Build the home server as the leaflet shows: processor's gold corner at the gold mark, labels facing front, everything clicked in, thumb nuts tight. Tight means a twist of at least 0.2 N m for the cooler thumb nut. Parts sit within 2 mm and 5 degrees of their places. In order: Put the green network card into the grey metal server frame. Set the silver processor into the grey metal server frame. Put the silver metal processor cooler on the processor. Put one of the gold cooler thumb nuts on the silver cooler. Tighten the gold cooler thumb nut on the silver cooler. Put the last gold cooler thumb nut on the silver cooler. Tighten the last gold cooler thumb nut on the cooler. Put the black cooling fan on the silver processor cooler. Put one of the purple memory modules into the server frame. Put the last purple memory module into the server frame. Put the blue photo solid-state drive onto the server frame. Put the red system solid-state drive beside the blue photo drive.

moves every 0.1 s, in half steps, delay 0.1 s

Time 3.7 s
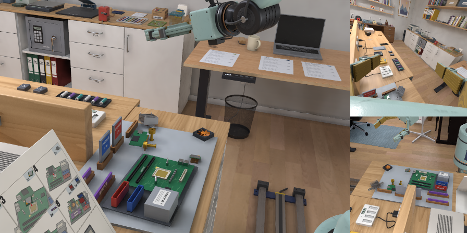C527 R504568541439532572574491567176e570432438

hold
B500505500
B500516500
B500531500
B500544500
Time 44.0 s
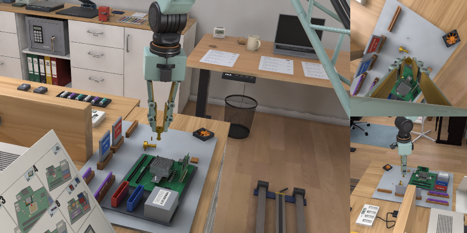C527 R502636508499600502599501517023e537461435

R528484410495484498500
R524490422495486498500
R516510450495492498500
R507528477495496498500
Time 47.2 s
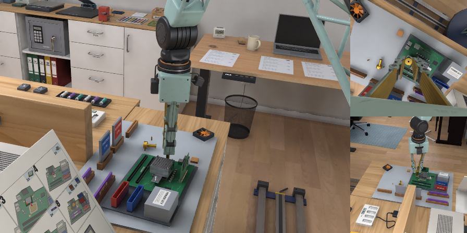C527 R509642489500600500494500400023e537458432

R498502501498582501500
R498502501500582500500
R498502501500582500500
R498502501501582502500
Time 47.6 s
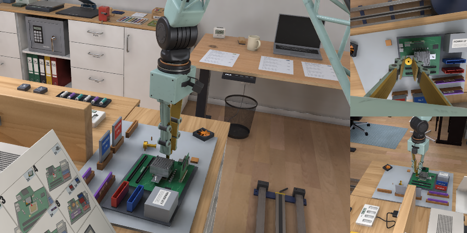C527 R509642489500600500438501421023e537458432

R500502500501582502500
R500502500501582502500
R498502501498582501500
R498502501498582501500
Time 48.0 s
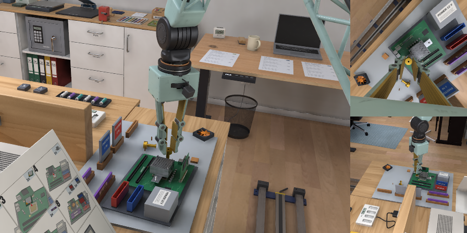C527 R509642489500600500404500471023e537458432

R500502500500582500500
R500502500501582502500
R500502500501582502500
R500502500501582502500
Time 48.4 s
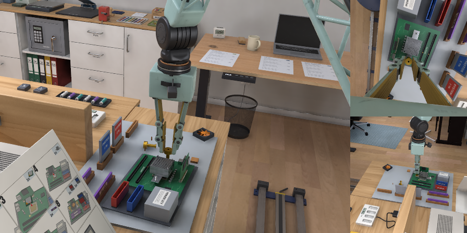C527 R509642489500600500405500531023e537458432

R500502500500582500500
R500502500500580500500
R500502500500582500500
R500502500501582502500
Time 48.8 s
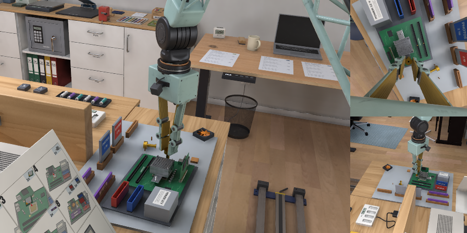C527 R508642489500600500440500580023e537458432

R500502500501582502500
R500502500501582502500
R500502500500582500500
R500502500500582500500
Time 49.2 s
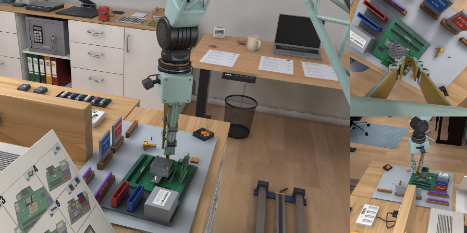C527 R508642489500600500496500600023e537458432

R500502500498582501500
R500502500498582501500
R500502500500582500500
R500502500500582500500
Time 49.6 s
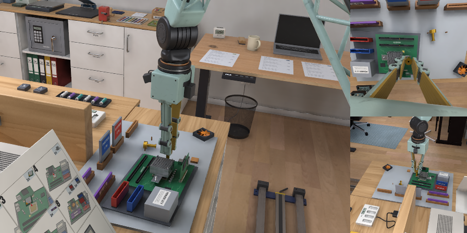C527 R508642489500600500554500584023e537458432

R500502500500576500500
R500500500500548500500
hold
hold
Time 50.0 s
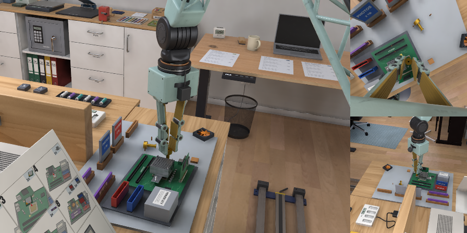C527 R509642489500600500581500559023e537458432

hold
R500502500500500500510
R500502500500500500507
hold
hold
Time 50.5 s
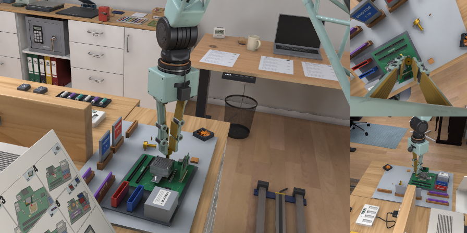C527 R509642489500600500581500559032e537459432

R500500500500482500500
R500498500500450500500
R500500500500426500500
R500500500500418500500
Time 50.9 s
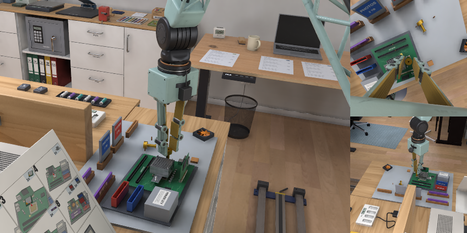C527 R509642489500600500565500576031e537458432

R500500500500416500500
R500500500500416500500
R500500500500418500500
R500500500500418500500
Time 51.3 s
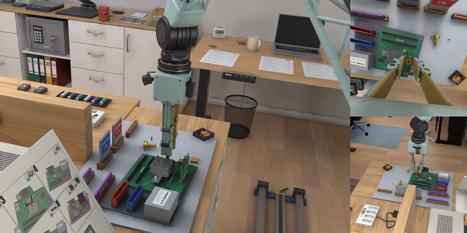C527 R508642489500600500508500600031e537458432

R500500500500418500500
R500500500500418500500
R500500500500418500500
R500500500500418500500
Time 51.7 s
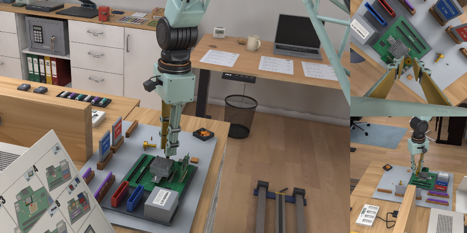C527 R508642489500600500450500586031e537458432

R500500500500418500500
R500500500500418500500
R500500500500418500500
R500500500500418500500
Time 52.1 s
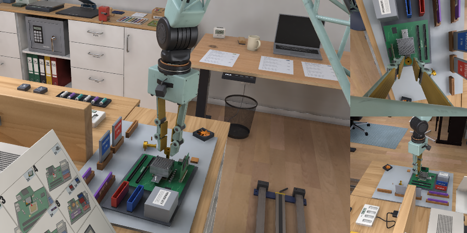C527 R508642489500600500409500542031e537458432

R500500500500418500500
R500500500500418500500
R500500500500418500500
R500500500500418500500
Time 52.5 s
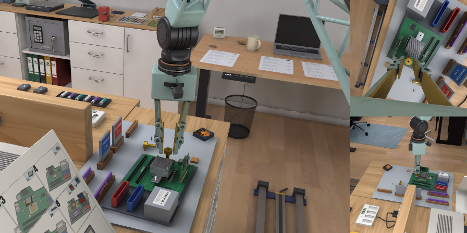C527 R508642489500600500402500483031e537458432

R500500500500418500500
R500500500500418500500
R500500500500418500500
R500500500502418499500
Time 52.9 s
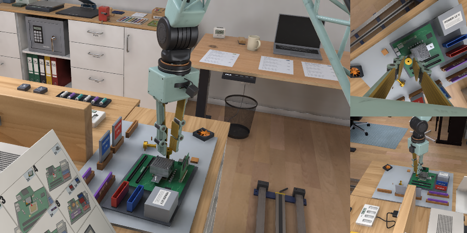C527 R508642489500600500429499429031e537458432

R500500500502418499500
R500500500500418500500
R500500500500418500500
R500500500500418500500
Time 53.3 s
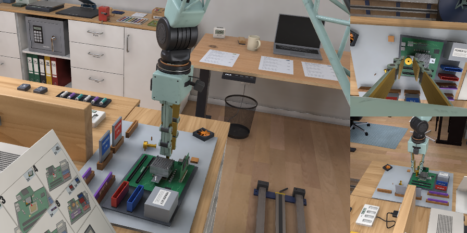C527 R508642489500600500482500402031e537458432

R500500500500418500500
R501500502500420500500
R500500500500418500500
R500500500500418500500
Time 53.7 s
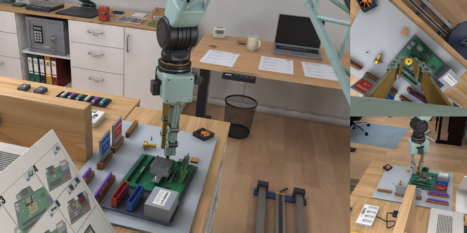C527 R508642489500600500541500409031e537458432

R500500500500418500500
R500500500500418500500
R500500500500418500500
R500500500500418500500
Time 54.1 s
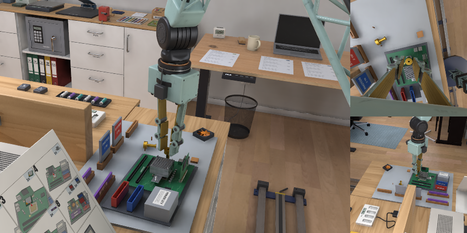C527 R508642489500600500586500449031e537459432

R500502500500418500500
R500500500500418500500
R502500499500418500500
R500500500500436500500
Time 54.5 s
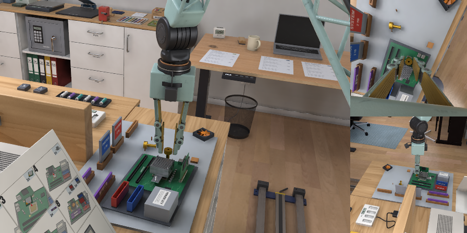C527 R508642489500600500600500508031e537459432

R500500500500468500500
hold
hold
R500500500500502500469
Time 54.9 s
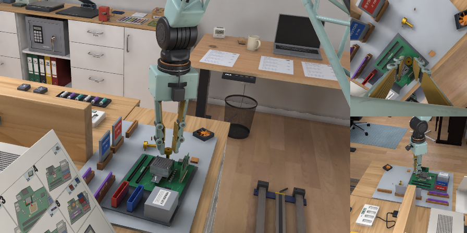C527 R508642489500600500596500529031e537459432

hold
hold
hold
hold
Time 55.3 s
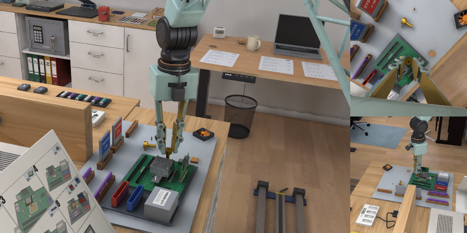C527 R509642489500600500596500529024e537459432

hold
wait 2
R500500500500534500500
R500500500500568500500
R500500500500582500500
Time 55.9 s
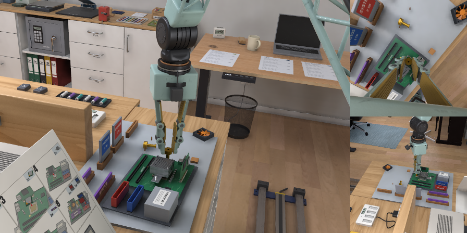C527 R509642489500600500600500505024e537459432

R500500500500582500500
R500500500500582500500
R500500500500582500500
R500500500500582500500
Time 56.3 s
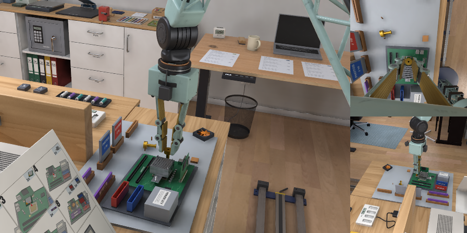C527 R509642489500600500585500447024e537459432

R500500500500582500500
R500500500500582500500
R500500500500582500500
R498500501500582500500
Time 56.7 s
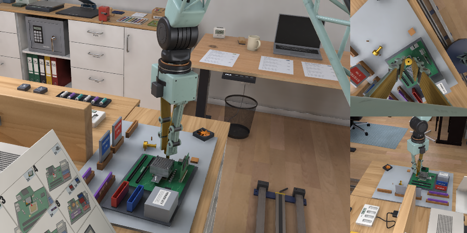C527 R509642489500600500539500408024e537458432

R498500501500582500500
R498500501500582500500
R500500500500582500500
R498500501500582500500
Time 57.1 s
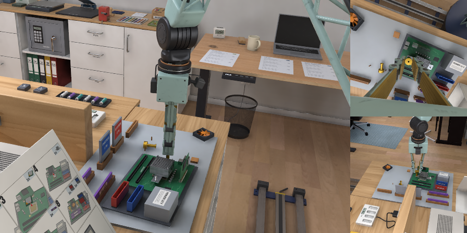C527 R509642489500600500480500402024e537458432

R498500501500582500500
R498500501500582500500
R500500500500582500500
R500500500500582500500
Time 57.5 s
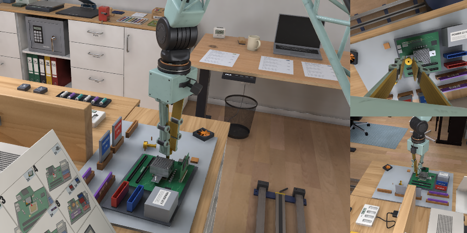C527 R509642489500600500427500431024e537459432

R500500500500582500500
R498500501500582500500
R498500501500582500500
R500500500500582500500
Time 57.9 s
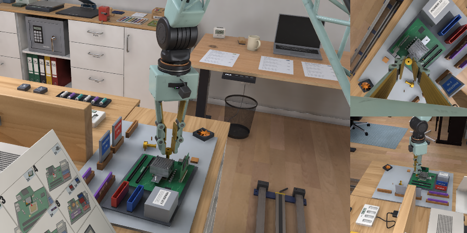C527 R509642489500600499401500485024e537459432

R500500500500582500500
R500500500500582500500
R500500500500582500500
R500500500500582500500
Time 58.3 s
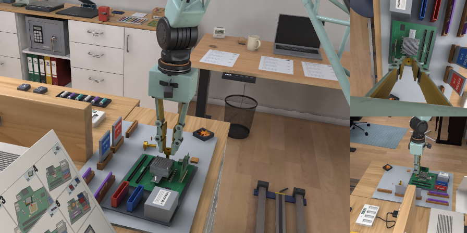C527 R509642489500600500410500544024e537459432

R500500500500582500500
R500500500500582500500
R500500500500582500500
R500500500500582500500
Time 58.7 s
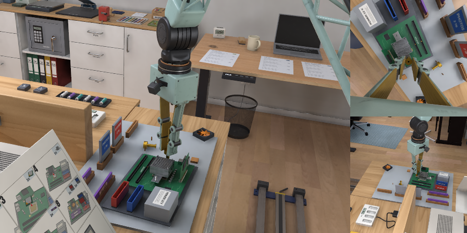C527 R509642489500600500452500588024e537459432

R500500500500582500500
R500500500500584500500
R500500500500582500500
R500500500500582500500
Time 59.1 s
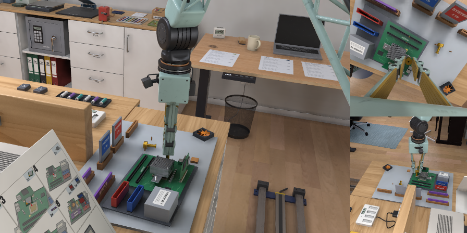C527 R508642489500600500511500599024e537458432

R500500500500582500500
R500500500500582500500
R500500500500582500500
R500500500500576500500
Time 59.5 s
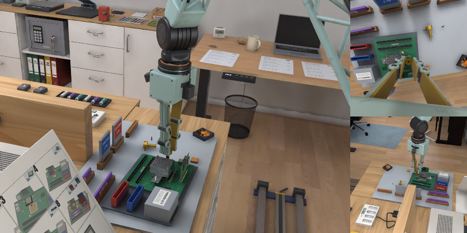C527 R509642489500600500566500575024e537458432

R500500500500548500500
R500500500500518500500
hold
hold
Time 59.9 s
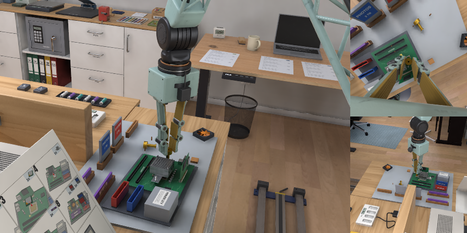C527 R509642489500600500580500559024e537458432

R500500500500500500510
R500500500500500500507
hold
hold
R500500500500494500500
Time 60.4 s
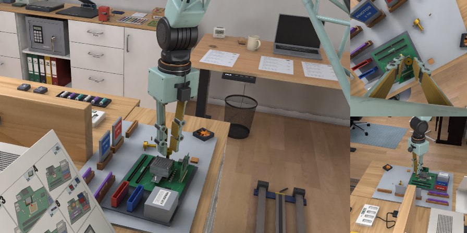C527 R509642489500600500581500559031e537458432

R500500500500466500500
R500500500500436500500
R500500500500420500500
R500500500500418500500
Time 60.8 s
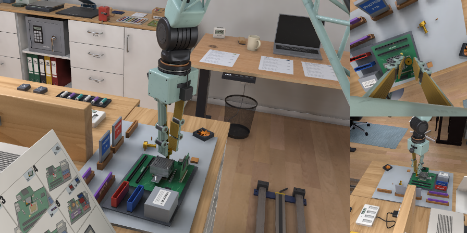C527 R508642489500600500558500581031e537458432

R500500500500418500500
R500500500500418500500
R500500500500418500500
R500500500500418500500
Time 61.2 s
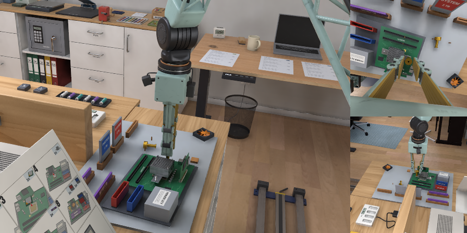C527 R508642489500600500501500600031e537458432

R500500500500418500500
R500500500500418500500
R500500500500418500500
R500500500500418500500
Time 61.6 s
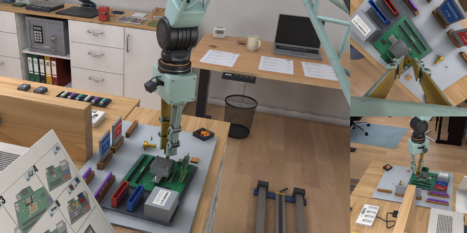C527 R508642489500600500444500583031e537458432

R500500500500418500500
R500500500500418500500
R500500500500418500500
R500500500500418500500
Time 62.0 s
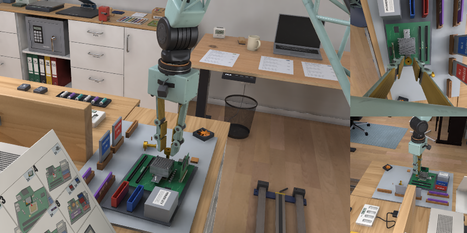C527 R508642489500600500407500536031e537459432

R500500500500418500500
R500500500500418500500
R500500500500418500500
R500500500500418500500
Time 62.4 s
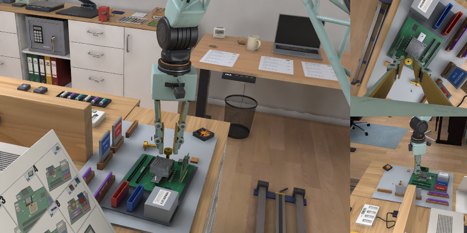C527 R508642489500600500403500476031e537459432

R500500500502418499500
R500500500502418499500
R500500500500418500500
R500500500500418500500
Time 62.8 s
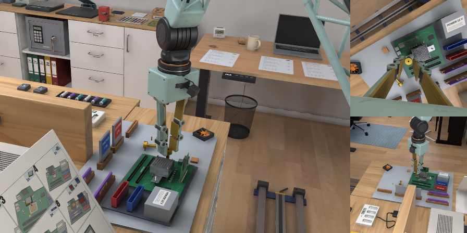C527 R508642489500600500434500424031e537458432

R500500500500418500500
R500500500500418500500
R501500502500418500500
R500500500500418500500
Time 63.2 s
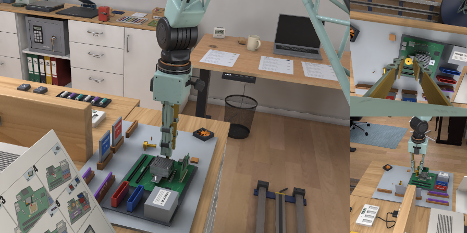C527 R508642489500600500490500401031e537459432

R500500500500418500500
R500500500500418500500
R500502500500418500500
R500500500500418500500
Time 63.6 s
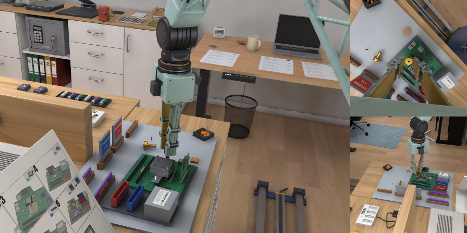C527 R508642489500600500548500412031e537459432

R500500500500418500500
R500500500500418500500
R500500500500418500500
R500500500500418500500
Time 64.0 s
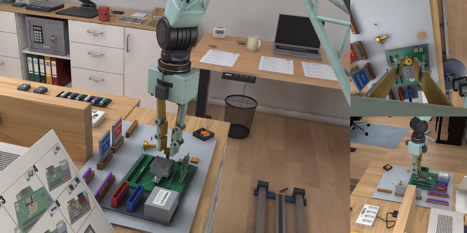C527 R508642489500600500590500456031e537459432

R500500500500418500500
R500500500500418500500
R500500500500424500500
R502500499500452500500
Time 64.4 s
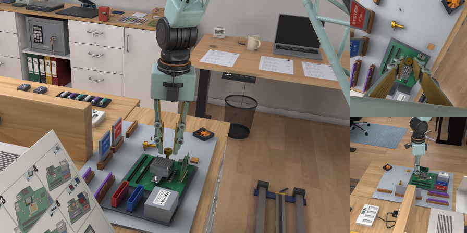C527 R508642489500600500599500515031e537459432

hold
R500500500
R500500500500500500469
hold
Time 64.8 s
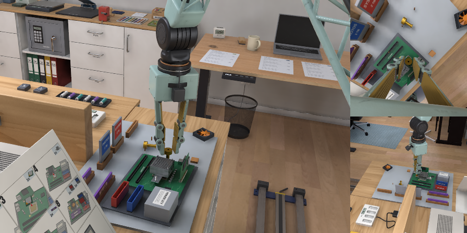C527 R509642489500600500596500529031e537459432

R500500500
hold
hold
hold
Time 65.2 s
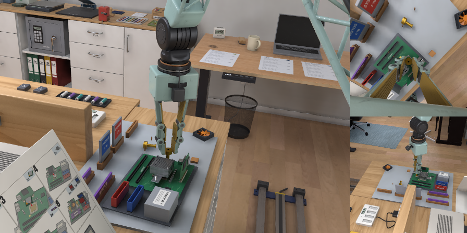C527 R509643489500600500596500529024e537459432

R500500500500534500500
R500500500500568500500
R500500500500584500500
R500500500500582500500
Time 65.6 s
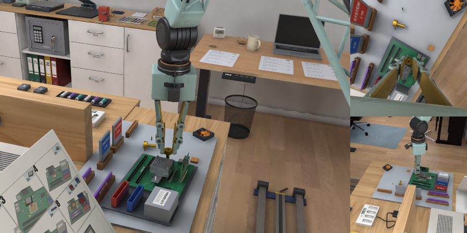C527 R509643489500600500599500490024e537459432

R500500500500582500500
R500500500500582500500
R500500500500582500500
R500500500500582500500
